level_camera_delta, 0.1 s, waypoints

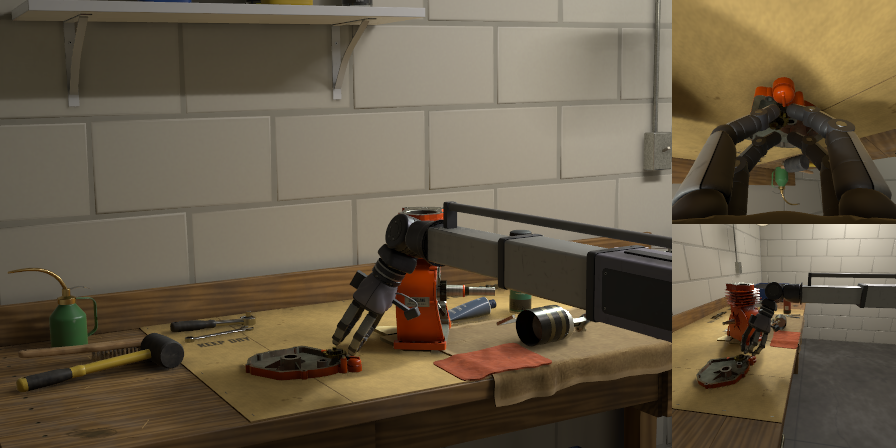R 11 476 1749, -49 86 16, -32 0 -95, 7, tips 18 -12 146, 18 11 146, -18 11 147, -18 -11 147. Camera 531, 0 14 99, 100 2 0

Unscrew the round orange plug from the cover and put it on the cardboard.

R501500502500530500501t500500500i500501500m500500500r500499500
